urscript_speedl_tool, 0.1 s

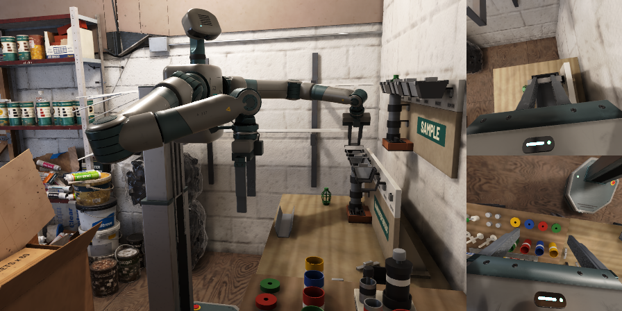R 27 298 956, 0 100 0, 22 0 98, 128. L 612 302 1888, 10 89 45, 98 0 -22, 35. Base. Camera 640, -1 18 98, 100 3 0

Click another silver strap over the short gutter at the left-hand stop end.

speedl(in_tool([0.003, 0.004, -0.003, 0.00, 0.00, 0.00]), a=5) # right
rq_move(0) # right
speedl(in_tool([-0.004, 0.005, 0.002, 0.00, 0.00, 0.00]), a=5) # left
rq_move(206) # left
set_base([0.000, 0.000, 0.00])
